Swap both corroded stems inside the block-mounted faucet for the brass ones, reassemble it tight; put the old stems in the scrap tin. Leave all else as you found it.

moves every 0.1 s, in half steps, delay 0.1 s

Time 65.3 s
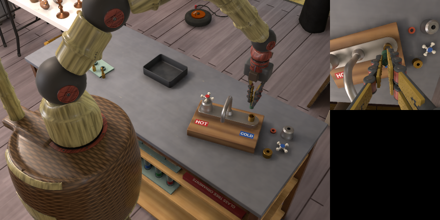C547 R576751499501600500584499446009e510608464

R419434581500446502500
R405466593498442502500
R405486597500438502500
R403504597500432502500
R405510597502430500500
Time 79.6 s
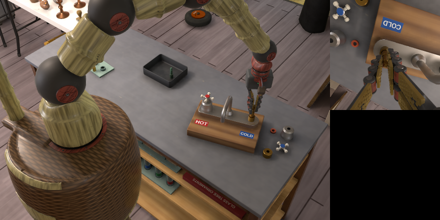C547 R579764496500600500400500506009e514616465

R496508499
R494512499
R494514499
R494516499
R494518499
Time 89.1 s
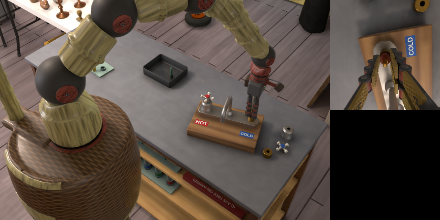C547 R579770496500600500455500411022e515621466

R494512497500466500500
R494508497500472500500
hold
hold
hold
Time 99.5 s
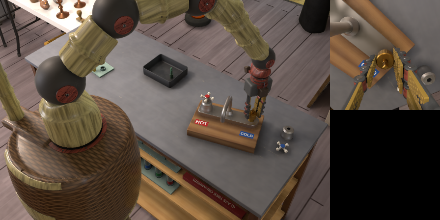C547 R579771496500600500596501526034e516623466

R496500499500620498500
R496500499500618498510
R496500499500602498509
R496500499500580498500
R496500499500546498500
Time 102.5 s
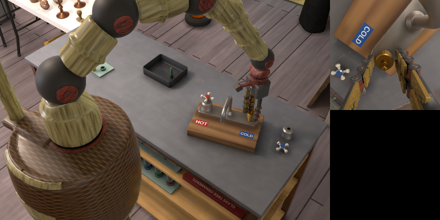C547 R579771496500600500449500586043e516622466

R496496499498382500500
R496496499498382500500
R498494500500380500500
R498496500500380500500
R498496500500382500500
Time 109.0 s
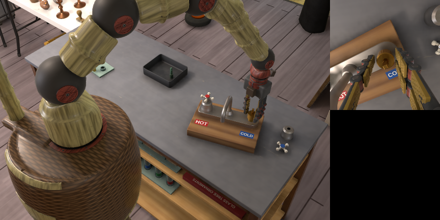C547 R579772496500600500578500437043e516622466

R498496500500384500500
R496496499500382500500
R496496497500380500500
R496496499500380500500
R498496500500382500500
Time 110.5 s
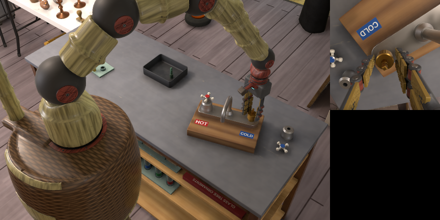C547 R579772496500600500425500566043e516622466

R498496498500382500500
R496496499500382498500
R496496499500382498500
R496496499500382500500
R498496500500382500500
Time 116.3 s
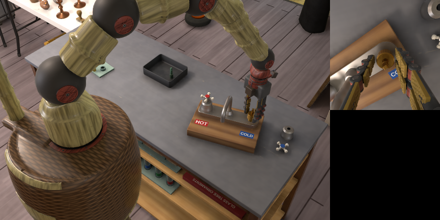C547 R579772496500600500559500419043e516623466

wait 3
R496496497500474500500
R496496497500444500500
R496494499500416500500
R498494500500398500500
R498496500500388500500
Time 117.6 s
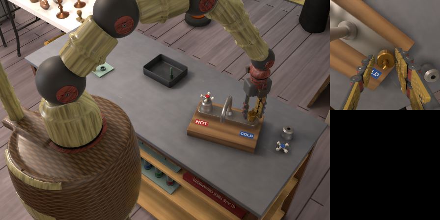C547 R579772496500600500589500546043e516622466

R498496500500386498500
R498496500500386500500
R496496499498386500500
R498496498498388500500
R496496499500388500500
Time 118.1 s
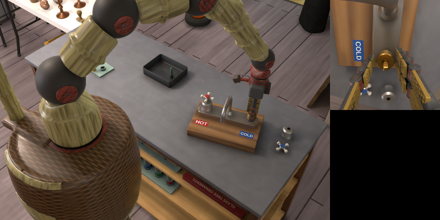C547 R579772496500600500509500600043e516622466

R496496499500390500484
R496496499500404500500
R498496500500424498500
R498496500500456500500
hold
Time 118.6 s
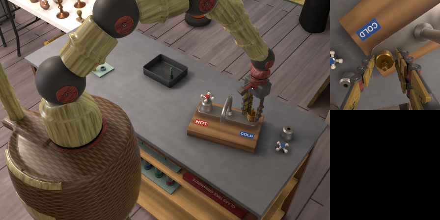C547 R579772496500600500434500575041e516622466

hold
hold
hold
hold
R496496499500524498490
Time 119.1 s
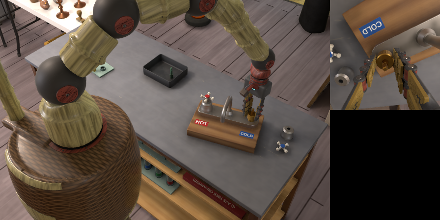C547 R579772496500600500432500573034e516623466

R496496499500552498500
R496496499500578500500
R496496499500592500500
R498496500500600500500
R498496500500602500500
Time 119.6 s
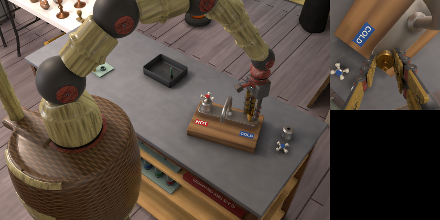C547 R579772496500600500481500598034e516623466

R498496500500604500500
R498496500500602500500
R498496498500588500500
R496496497500570498500
R496496497500554498500
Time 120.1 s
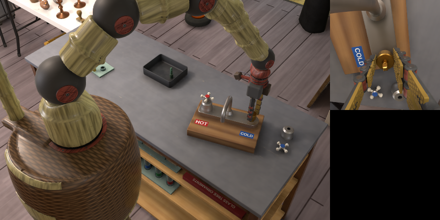C547 R579772496500600500561500580034e516623466

R496496497500546500500
R496496497500542500500
R496496497500542498500
R496496497500542498500
R496496497500540500500
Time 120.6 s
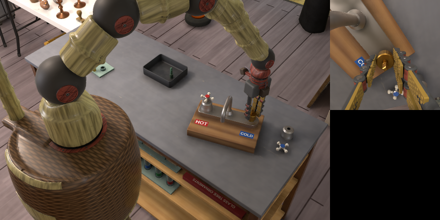C547 R579772497500600500587500549034e516623466

R497496495500540500500
R497496495500540498500
R497496495500542498500
R497496495500542500500
R495496495500540500500
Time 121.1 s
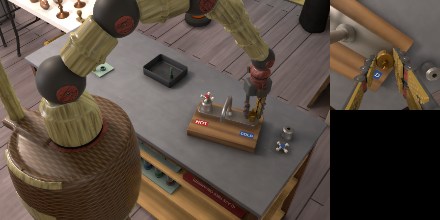C547 R579772497500600500598500519034e516623466

R495496495500540498500
R495496495500540498500
R495496495500542500500
R495496495500542500500
R495496495500540500500
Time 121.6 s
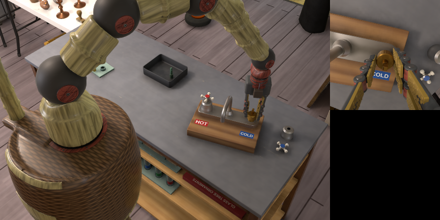C547 R579772497500600500598500479034e516623466

R495496495500540500500
R495496495500542500500
R495496495500544500500
R494496497500542500500
R496496499500486500500
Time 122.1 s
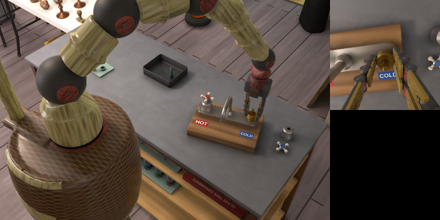C547 R579772496500600500585500448034e516623466

hold
hold
hold
hold
R498496500500496500516
hold
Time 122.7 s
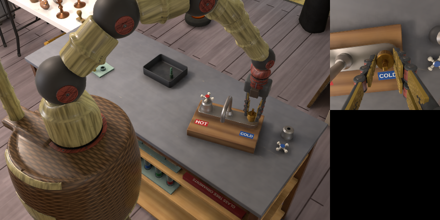C547 R579772496500600500589500454034e516623466

hold
hold
hold
hold
hold
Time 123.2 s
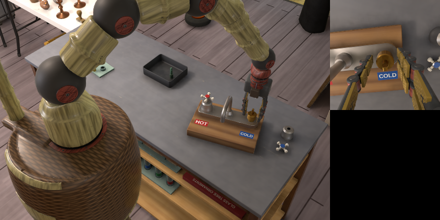C547 R579772497500600500590500456050e516623466

hold
R496476499
R496456499
R498434500500500498500
R498430498500498500514
R523432493500488500500
R551448485500476500500
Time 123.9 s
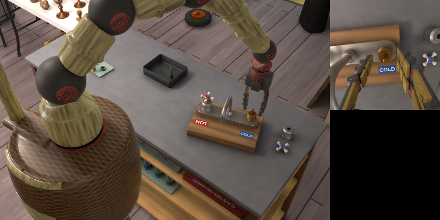C547 R579760496500600500590500457050e513613464

R584478476500458500500
R605508471498442500500
R612534470498432500500
R605550471500428500500
R585568474500432498500
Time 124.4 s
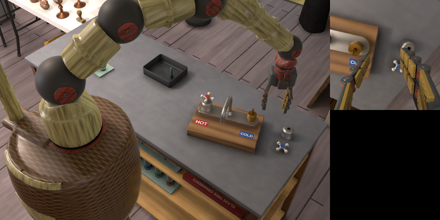C547 R603760490499600500600501500064e525631459

R565578481501442496500
R536570489501460496500
R515550494501478496500
R500522498501490496500
R496506499
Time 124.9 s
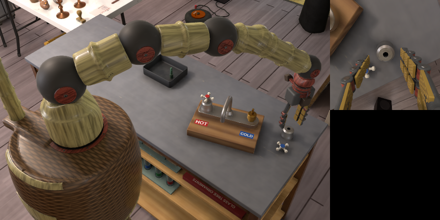C547 R616777486499600500593501537064e530652458

hold
hold
hold
hold
R496510499
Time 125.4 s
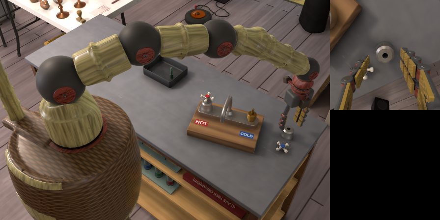C547 R616778486500600500592500538064e530652458

R494526499
R494542499
R496542499500500500500
R496532499
R496520497500500500480
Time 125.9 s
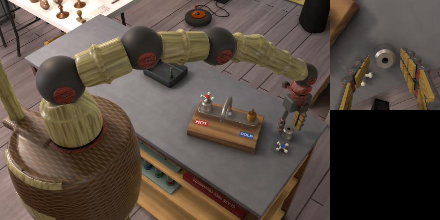C547 R615786487499600500593501538064e530662458

R496508497
hold
R496496499
hold
hold
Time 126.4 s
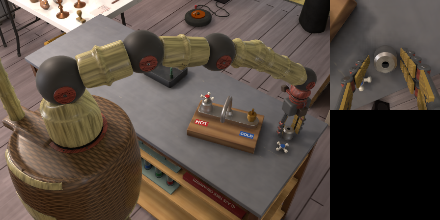C547 R616789486500600500593500538064e530664458

hold
hold
hold
hold
hold
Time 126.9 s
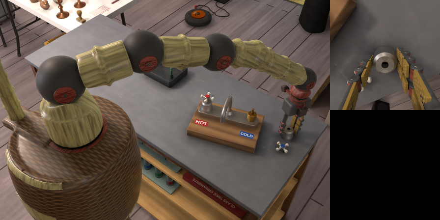C547 R616789486500600500593501538048e530664458

R496494499500500498495
hold
hold
hold
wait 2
R494476499500490500500
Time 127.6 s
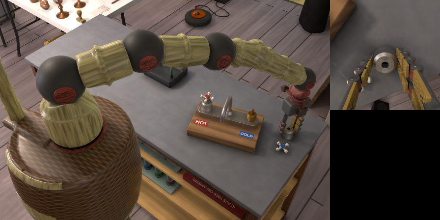C547 R616789487500600500593500538048e530663458

R492452499500474500500
R484418502500448500500
R471402506500424500500
R456398510500408500500
R446408510498402502500
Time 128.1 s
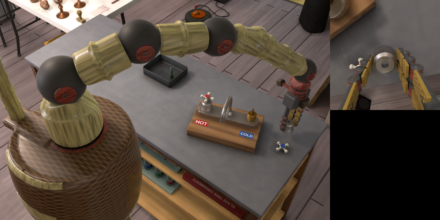C547 R612774488501600500569499572048e528641459

R439422513498398502500
R435434515498398502500
R425442517498398502500
R416450520498400502500
R406462522500404502500
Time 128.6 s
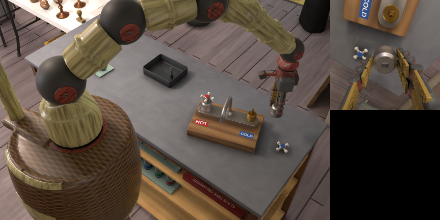C547 R596757492501600500488500599048e518618461

R402478522500414502500
R423500515500438502500
R452514511500462502500
R481516503500482502500
hold
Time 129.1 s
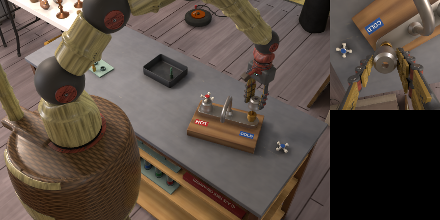C547 R578755496500600500437500577048e512611464

hold
R494494499
hold
hold
R498514500
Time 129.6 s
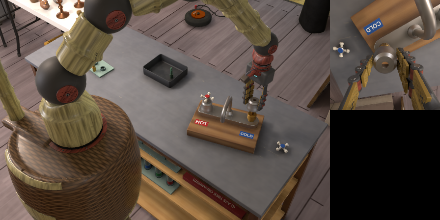C547 R578756496500600500436500577048e512610464

R500534498
R499552496
R498550498500498500500
R494538499500488500500
R496522499500476498500
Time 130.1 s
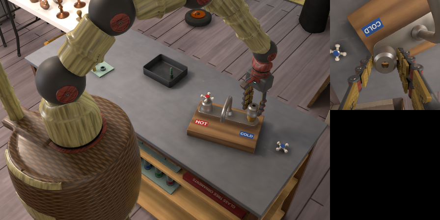C547 R579765496499600500436500576048e514618465

R498512500500468498500
R496514499500464498500
R498514500500464500500
R498514500500464500500
R498514500500466500500
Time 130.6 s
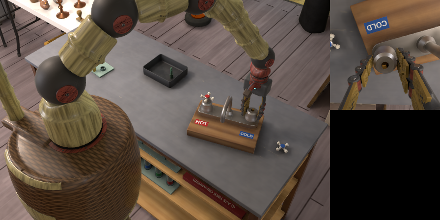C547 R579771496500600500416500554048e516623466

R496512499500468498500
R496506499500480498500
hold
hold
R498498498500500500516
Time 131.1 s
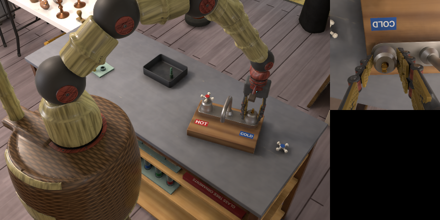C547 R579774496500600500407500538048e516624466

hold
hold
R496498499
hold
hold
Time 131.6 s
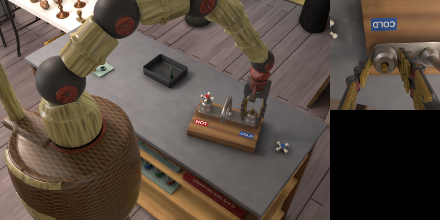C547 R579774496500600500407500538060e516624466

hold
hold
R498474500
R498450500
R498428500
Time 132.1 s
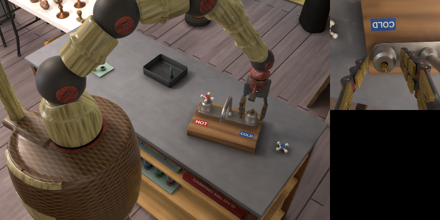C547 R579770496500600500407500538064e515621466

R499424496500502500507
R517428480500508500500
R538442459500520502500
R566476433500536502500
R587508418500550500500
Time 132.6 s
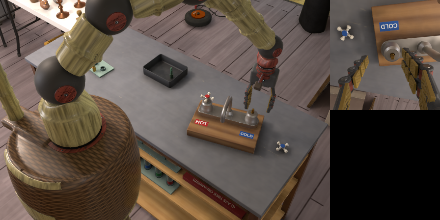C547 R586755489500600500413500550071e515613459

R588544412500560500500
R582564421500564500500
R562586436500560500500
R545596452498550498500
R522584471499536496500
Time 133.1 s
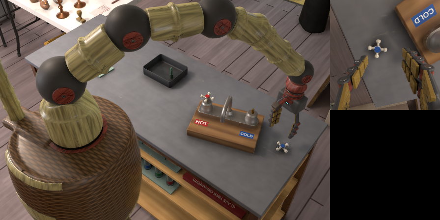C547 R605774470498600500449499586071e528635450

R508560489499522496500
R500528498
R496508499500502498500
R498496500
hold
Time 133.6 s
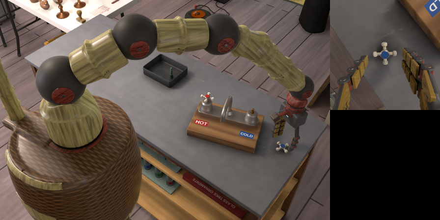C547 R606782469500600500458500591071e529642449

hold
hold
R496516499
R496534497
R494542497
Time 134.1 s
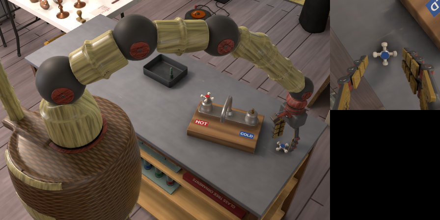C547 R606786469499600500457500590071e530646449

R498528498500498498475
R498514500
R496504499
hold
hold
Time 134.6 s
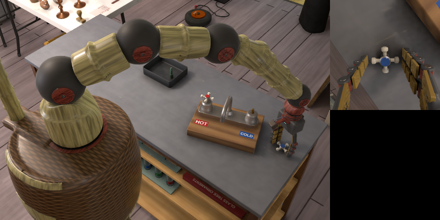C547 R606791469500600500457500590069e530650449

hold
hold
hold
hold
hold
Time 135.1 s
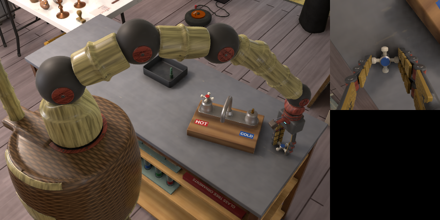C547 R606791469500600500457500590054e530650449

R496476499500496500500
R494450501500490500500
R488412510500478500500
R475390521500468500500
R458382536500458500500
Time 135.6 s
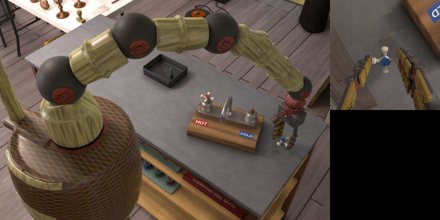C547 R605777470501600500445500583054e528636450

R444390550500450502500
R430408564497448504500
R420426575498448502500
R413454580500452502500
R414478578500460502500
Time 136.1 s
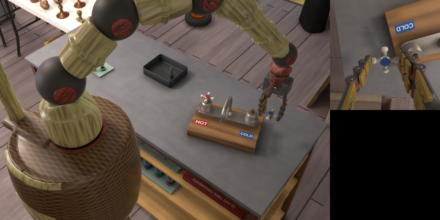C547 R588756487501600500415501552054e516613459

R435502559500472502500
R458516536500484502500
R482514515
R493504505502498500500
hold
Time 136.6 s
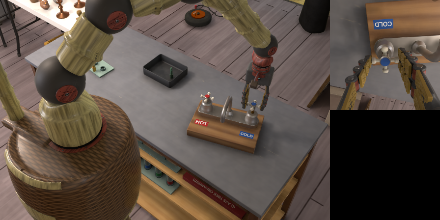C547 R579758496500600500408500540054e512613464

R496494499
R494496499
hold
hold
R498500498
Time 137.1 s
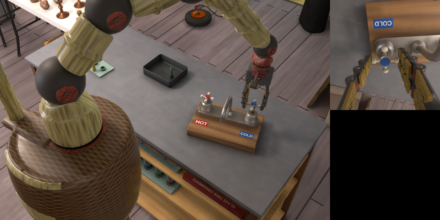C547 R579758496500600500408500540054e512612464

R500506498500498500500
R498508498
R498508500
R496508499
R494510499
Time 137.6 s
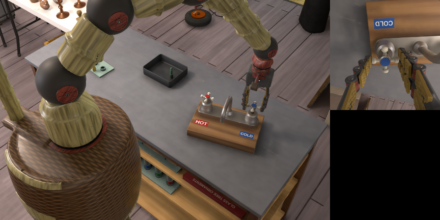C547 R579760496500600500408500539054e513614465

R494512497
R494514497
R494516497
R494518497
R494518497
